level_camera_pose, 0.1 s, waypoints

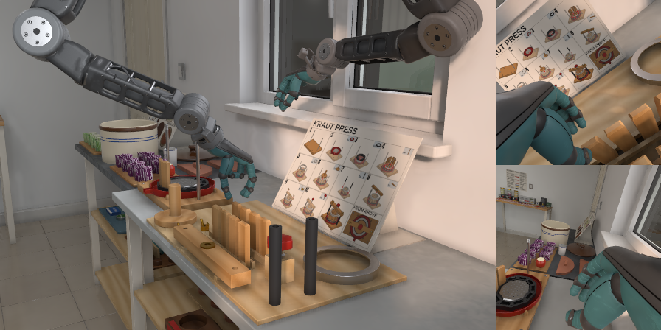R 99 154 1450, -45 89 5, -28 -20 94, 20, tips 15 29 124, 23 64 125, 6 64 126, -10 40 66. L -26 331 1143, -1 100 2, -88 0 -48, 28, tips 15 -25 125, 24 -68 126, 6 -68 126, -10 -40 66. Base. Camera 466, 0 22 97, 100 0 0
R525538613455589505472480594020t500500500i500500500m500500500r500500500 L493583536499600502412500452028t500500500i500500500m500500500r500500500 B500500500

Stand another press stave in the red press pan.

R525539613455589505472480594021i500499500 L493587535499600502412500452020t500494500i500506500m500506500
